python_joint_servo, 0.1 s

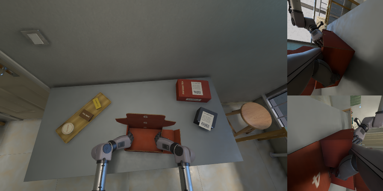R joints -20 -6 101 46 -57 -134, 354 -112 21, 68 7 -73, -12 99 -2, 0, tips 16 40 123, 21 53 126, 5 50 125, -11 48 120, -28 47 109. L joints -18 -5 101 48 -61 -127, 356 105 27, 62 -11 -78, 10 99 -7, 4, tips 15 -35 124, 21 -54 123, 5 -54 125, -11 -55 121, -30 -56 109. Torso joints 592. Base. Head 0 63. Camera 224 0 905, 45 0 -89, 0 -100 0
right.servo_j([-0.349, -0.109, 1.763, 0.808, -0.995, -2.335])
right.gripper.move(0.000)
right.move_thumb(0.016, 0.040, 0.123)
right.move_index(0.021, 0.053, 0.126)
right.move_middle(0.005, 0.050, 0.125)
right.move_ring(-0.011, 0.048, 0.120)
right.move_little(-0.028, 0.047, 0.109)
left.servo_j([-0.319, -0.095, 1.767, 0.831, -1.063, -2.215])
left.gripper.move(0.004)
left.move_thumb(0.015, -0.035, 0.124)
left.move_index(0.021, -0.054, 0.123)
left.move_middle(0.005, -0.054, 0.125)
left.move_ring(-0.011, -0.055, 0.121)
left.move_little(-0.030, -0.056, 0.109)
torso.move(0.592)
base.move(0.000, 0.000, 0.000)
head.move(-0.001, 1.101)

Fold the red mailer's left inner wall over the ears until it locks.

right.servo_j([-0.354, -0.092, 1.738, 0.864, -0.972, -2.378])
right.move_thumb(0.018, 0.062, 0.113)
right.move_index(0.019, 0.038, 0.120)
right.move_middle(0.005, 0.044, 0.122)
right.move_ring(-0.011, 0.047, 0.120)
left.servo_j([-0.320, -0.072, 1.743, 0.895, -1.046, -2.271])
left.gripper.move(0.000)
left.move_thumb(0.019, -0.064, 0.111)
left.move_index(0.020, -0.048, 0.119)
left.move_middle(0.005, -0.047, 0.121)
left.move_ring(-0.012, -0.052, 0.120)
left.move_little(-0.030, -0.053, 0.109)
torso.move(0.590)
